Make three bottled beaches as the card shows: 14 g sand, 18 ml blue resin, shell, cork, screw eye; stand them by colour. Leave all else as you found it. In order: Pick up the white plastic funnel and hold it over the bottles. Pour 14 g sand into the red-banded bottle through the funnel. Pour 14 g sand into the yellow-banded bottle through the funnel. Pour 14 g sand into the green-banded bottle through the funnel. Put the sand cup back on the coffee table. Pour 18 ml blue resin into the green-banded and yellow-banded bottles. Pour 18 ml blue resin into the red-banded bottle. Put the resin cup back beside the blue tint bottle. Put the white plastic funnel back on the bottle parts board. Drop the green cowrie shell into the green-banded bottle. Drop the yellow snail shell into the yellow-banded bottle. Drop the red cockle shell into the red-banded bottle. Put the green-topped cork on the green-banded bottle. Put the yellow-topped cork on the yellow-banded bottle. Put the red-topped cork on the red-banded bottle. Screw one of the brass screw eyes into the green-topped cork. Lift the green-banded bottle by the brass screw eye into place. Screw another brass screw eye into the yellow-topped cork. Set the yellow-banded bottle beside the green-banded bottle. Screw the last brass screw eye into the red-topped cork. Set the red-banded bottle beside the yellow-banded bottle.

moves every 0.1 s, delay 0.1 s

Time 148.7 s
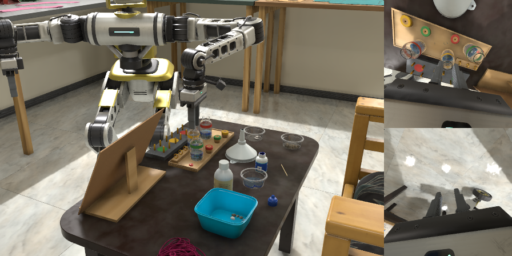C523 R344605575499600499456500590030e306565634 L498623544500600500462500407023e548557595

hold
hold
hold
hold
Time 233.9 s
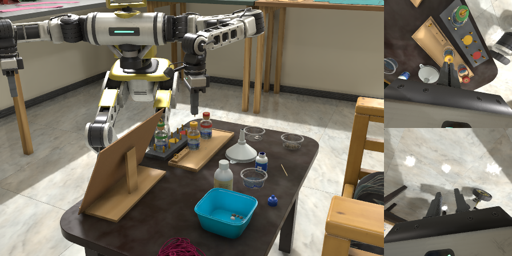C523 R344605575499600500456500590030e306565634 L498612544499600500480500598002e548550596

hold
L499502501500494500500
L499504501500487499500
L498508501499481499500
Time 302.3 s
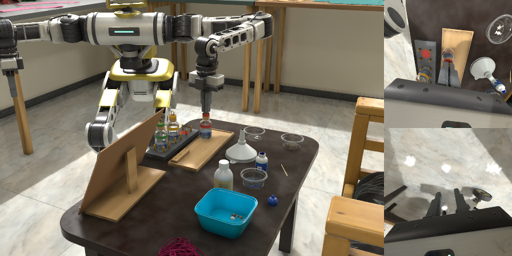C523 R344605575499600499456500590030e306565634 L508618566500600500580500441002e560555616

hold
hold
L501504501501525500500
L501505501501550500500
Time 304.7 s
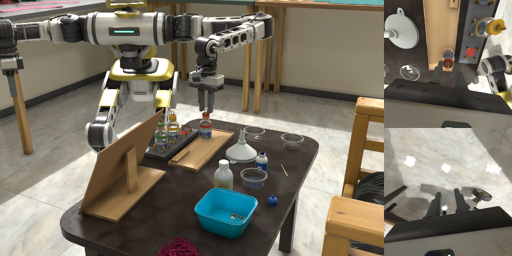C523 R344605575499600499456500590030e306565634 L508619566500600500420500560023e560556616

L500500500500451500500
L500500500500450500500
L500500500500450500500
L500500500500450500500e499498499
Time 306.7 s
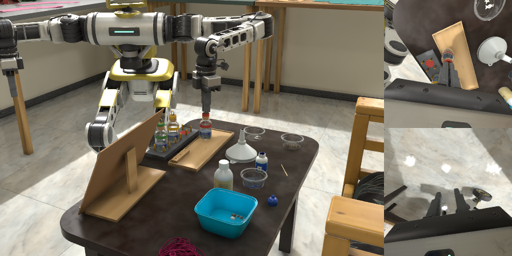C523 R344605575499600500456500590030e306565634 L508619566500600500544500410002e560555616

L500504500501544500500
L500504501501546500500e500497500
L500504501501546500500
L500504502501546499500
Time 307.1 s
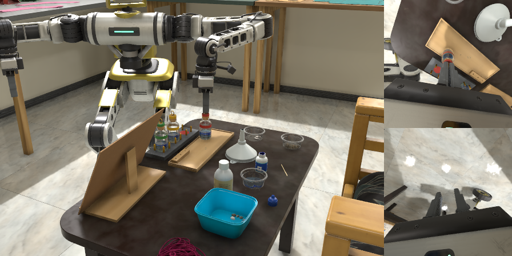C523 R344605575499600499456500590030e306565634 L508619565500600499484499401002e560555616

L501504502501546499500
L501504502501543500500
L500502502501527500500
L500500502
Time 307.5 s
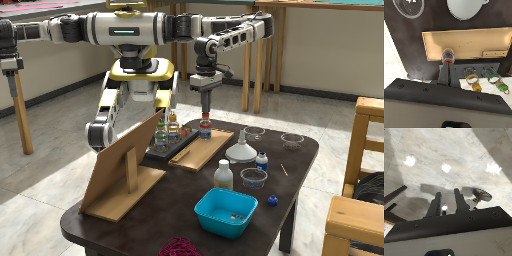C523 R344605575499600499456500590030e306565634 L508619565500600499426500433002e560556616

hold
hold
L500500500500501500500
hold
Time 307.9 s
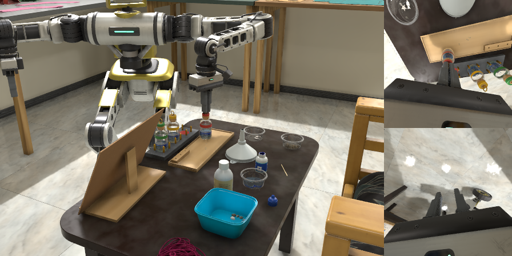C523 R344605575499600500456500590030e306565634 L508619566500600500421500439002e560556616

hold
hold
hold
hold
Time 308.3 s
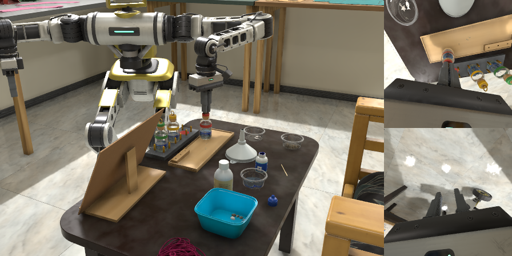C523 R344605575499600499456500590030e306565634 L508619566500600500420500440002e560556616

hold
hold
hold
hold
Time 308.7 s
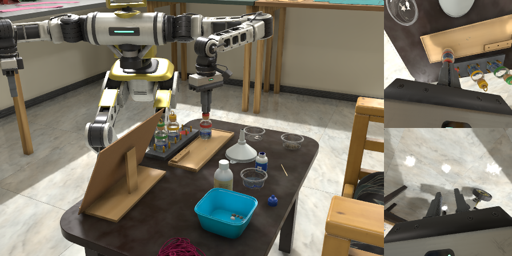C523 R344605575499600499456500590030e306565634 L508619566500600500420500440002e560556616

hold
hold
hold
hold
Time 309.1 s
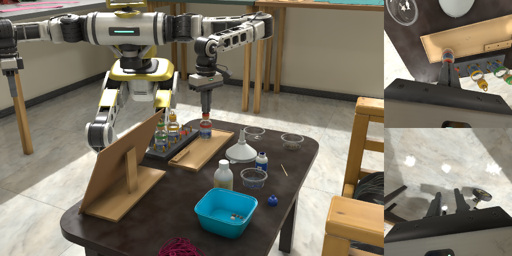C523 R344605575499600500456500590030e306565634 L508619566500600500420500440002e560556616

hold
hold
hold
hold
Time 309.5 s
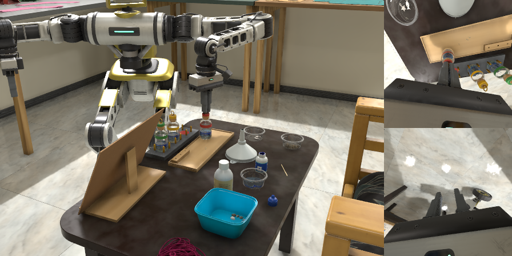C523 R344605575499600500456500590030e306565634 L508619566500600500420500440002e560556616

hold
hold
hold
hold
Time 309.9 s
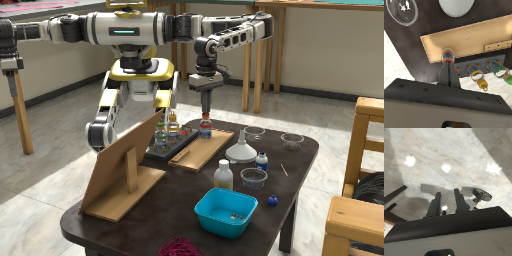C523 R344605575499600500456500590030e306565634 L508619566500600500420500440002e560556616

hold
hold
hold
hold
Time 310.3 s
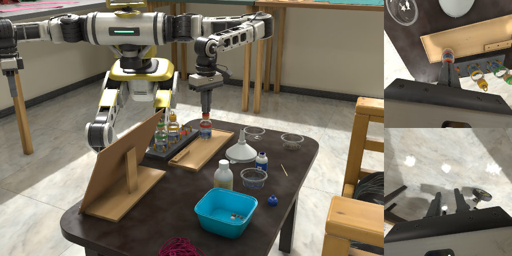C523 R344605575499600500456500590030e306565634 L508619566500600500420500440002e560556616

hold
hold
hold
hold
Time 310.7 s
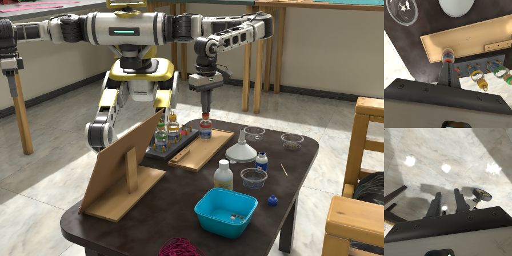C523 R344605575499600500456500590030e306565634 L508619566500600500420500440002e560556616

L500495500
L500488500
L500477500
L497468502
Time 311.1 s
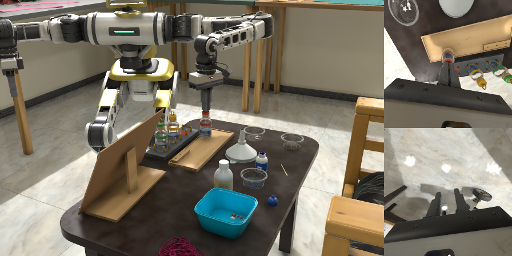C523 R344605575499600500456500590030e306565634 L508616566500600500420500440002e560555616

L483471509
L467481517e493486486
L459491521e491484481
L458497522501500501500e488485478
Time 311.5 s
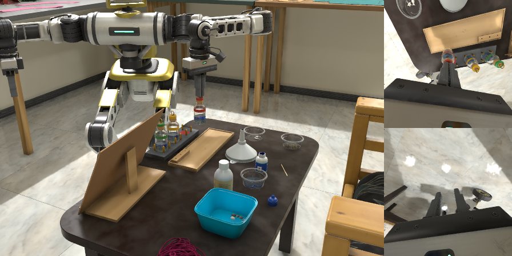C523 R344605575499600500456500590030e306564634 L501605570501600499420500440002e558551614

L467500517e488488481
L478500511e492491487
L489500506
hold
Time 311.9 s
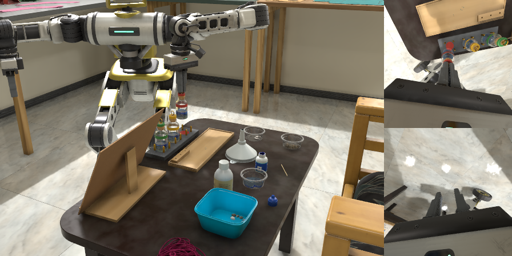C523 R344605575499600500456500590030e306564634 L487604578500600500420500440002e553546606

hold
hold
hold
hold
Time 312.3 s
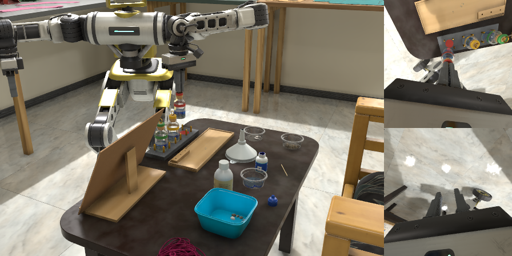C523 R344605575499600500456500590030e306564634 L486604578500600500420500440002e553545605

hold
hold
hold
hold
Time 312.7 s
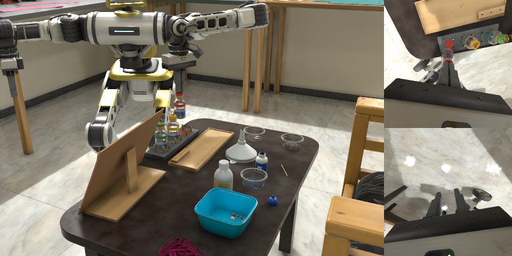C523 R344605575499600500456500590030e306564634 L486604578500600500420500440002e553545605

hold
L502502497
L504505494
L508509490
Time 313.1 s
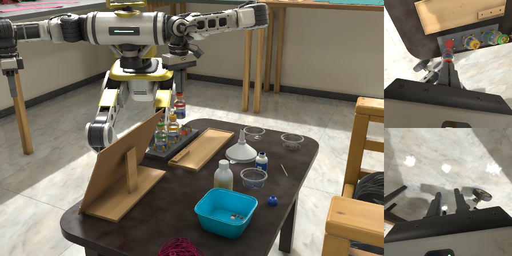C523 R344605575499600499456500590030e306564634 L486604577500600500420500440002e553546605

L510513487
L507517491
L503519496
L501517499
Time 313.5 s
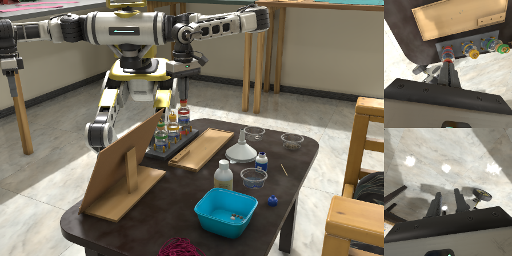C523 R344605575499600499456500590030e306564634 L490610573500600501420500440002e554548605

L500514500
L500509500
L500504500
L500501500
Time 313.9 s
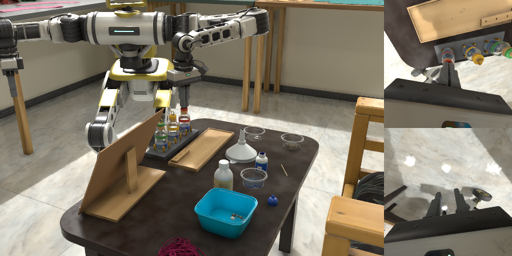C523 R344605575499600500456500590030e306564634 L490617573500600500420500440002e554551605

L500501500
hold
hold
hold
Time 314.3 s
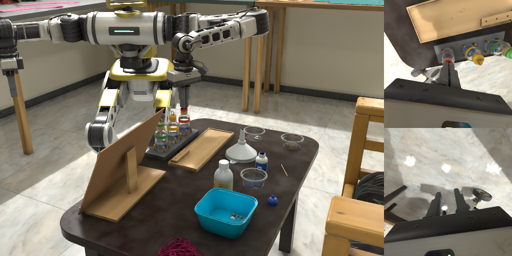C523 R344605575499600499456500590030e306564634 L490617573500600500420500440002e554551605

hold
hold
hold
hold
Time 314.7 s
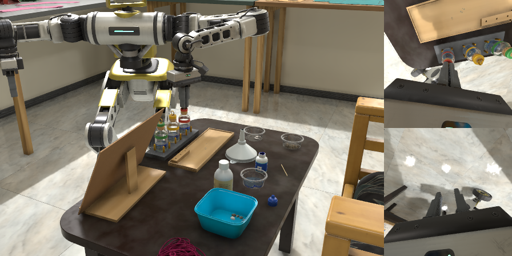C523 R344605575499600499456500590030e306564634 L490617573500600500420500440002e554551605

hold
hold
hold
hold
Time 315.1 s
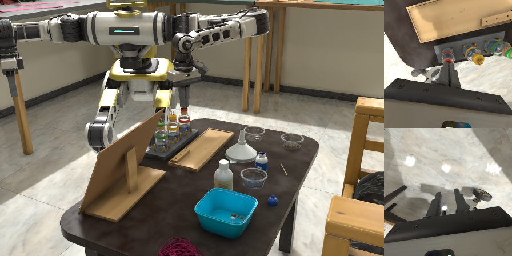C523 R344605575499600499456500590030e306564634 L490617573500600500420500440002e554551605

hold
hold
hold
hold
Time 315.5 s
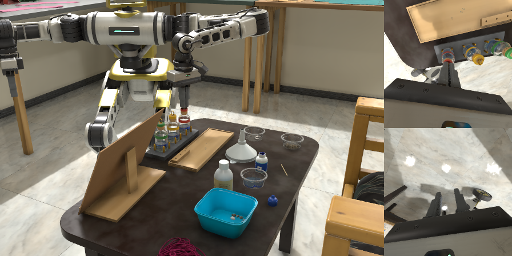C523 R344605575499600499456500590030e306564634 L490617573500600500420500440002e554551605

hold
hold
hold
hold
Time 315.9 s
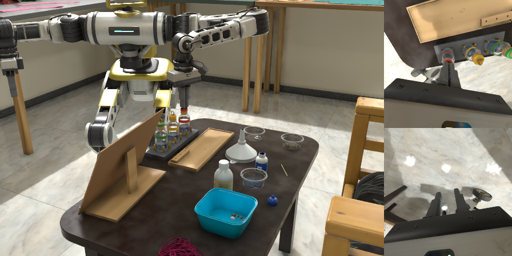C523 R344605575499600499456500590030e306564634 L490617573500600500420500440002e554551605

hold
L500501500500500500520
hold
hold
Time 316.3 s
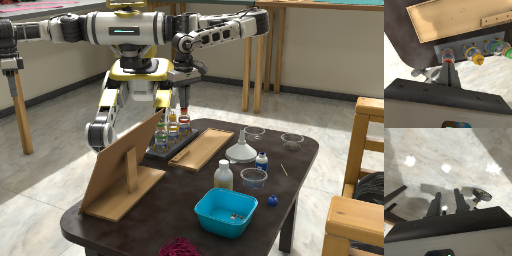C523 R344605575499600499456500590030e306564634 L490617573500600500420500440017e554551605

hold
L500499500
L500494500
L500487500
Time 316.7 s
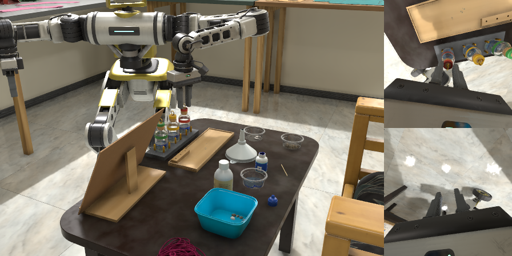C523 R344605575499600500456500590030e306564634 L490617573500600500420500440022e554551605

L500475500
L500464500e499486504
L500458500
L500458500500500500538
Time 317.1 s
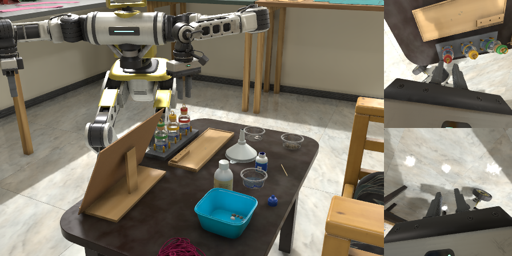C523 R344605575499600500456500590030e306564634 L490606573500600500420500440022e554547606

L500467500
L500478500
L500490500
L500497500
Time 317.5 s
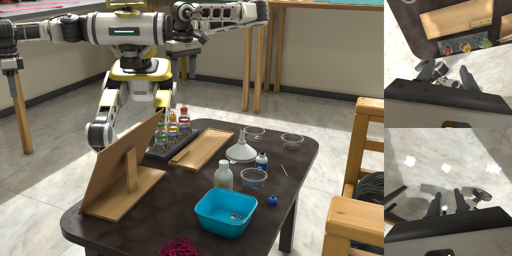C523 R344605575499600500456500590030e306564634 L490591573499600500420499440060e553543607

hold
hold
hold
hold
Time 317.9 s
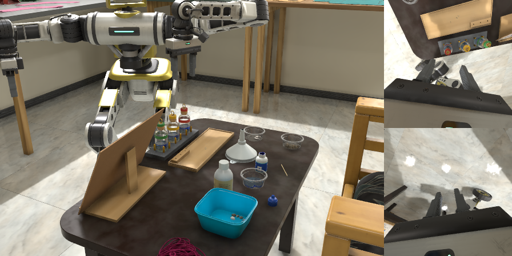C523 R344605575499600499456500590030e306564634 L490591573499600500420500440060e553543607

hold
hold
hold
hold
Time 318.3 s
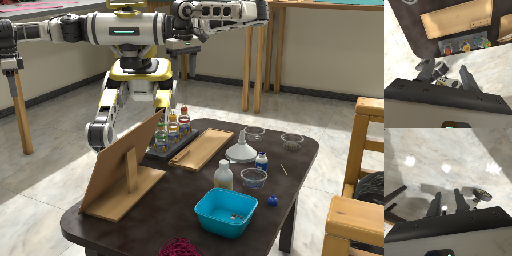C523 R344605575499600499456500590030e306564634 L490591573500600500420500440060e553543607

hold
hold
hold
hold
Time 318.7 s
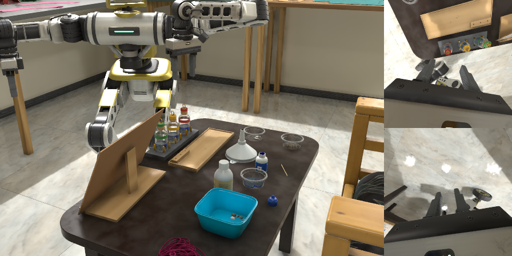C523 R344605575499600500456500590030e306564634 L490591573500600500420500440060e553543607

hold
hold
hold
hold
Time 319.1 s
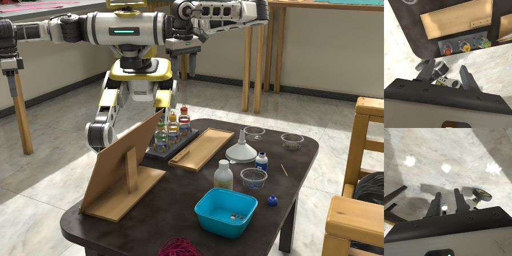C523 R344605575499600500456500590030e306564634 L490591573500600500420500440060e553543607

hold
hold
hold
hold
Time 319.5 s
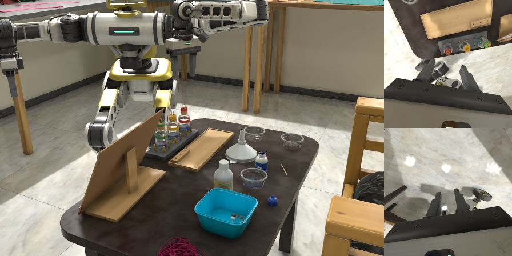C523 R344605575499600500456500590030e306564634 L490591573500600500420500440060e553543607

hold
hold
hold
hold
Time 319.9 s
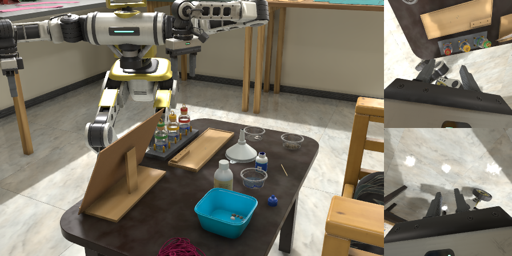C523 R344605575499600500456500590030e306564634 L490591573500600500420500440060e553543607

hold
hold
hold
hold
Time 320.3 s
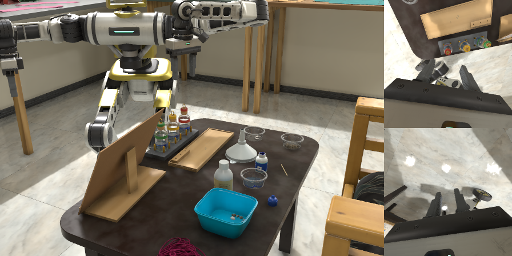C523 R344605575499600500456500590030e306564634 L490591573500600500420500440060e553543607

hold
hold
hold
hold
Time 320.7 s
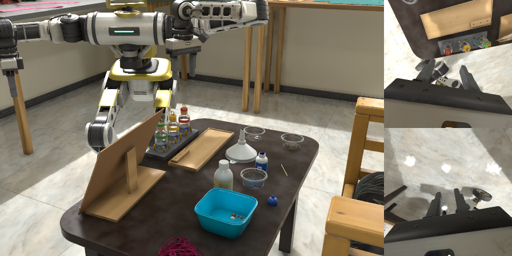C523 R344605575499600500456500590030e306564634 L490591573500600500420500440060e553543607

done
